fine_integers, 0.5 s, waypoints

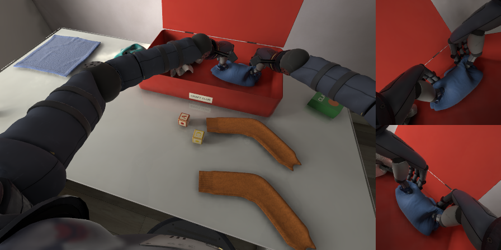R 758 -81 69, 28 19 -94, 91 27 32, 6, tips 17 38 125, 21 60 127, 4 58 127, -13 52 122, -27 53 109. L 764 24 67, 26 -21 -94, -88 34 -32, 3, tips 18 -41 124, 21 -61 127, 4 -57 126, -12 -52 122, -27 -53 109. Base. Head 15 55. Camera 120 19 529, 55 15 -82, 26 -97 0
75841,-8074,6895,17700,24044,4869,577,1667,3820,12462,2109,5968,12654,382,5826,12670,-1298,5161,12229,-2725,5281,10932,76367,2439,6703,-16706,24866,-4914,330,1803,-4076,12359,2084,-6076,12659,393,-5735,12577,-1214,-5189,12216,-2733,-5276,10915,0,0,0,2604,9613

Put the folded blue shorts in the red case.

72152,-7956,4276,18523,24832,4003,10,1769,6173,11511,2019,4420,12100,435,5039,12305,-1298,4961,12129,-2732,5273,10932,72685,2631,4228,-17446,25656,-3921,0,1727,-5487,11833,1999,-4691,12188,437,-5185,12241,-1201,-5110,12188,-2720,-5367,10917,6,0,3,2607,9612
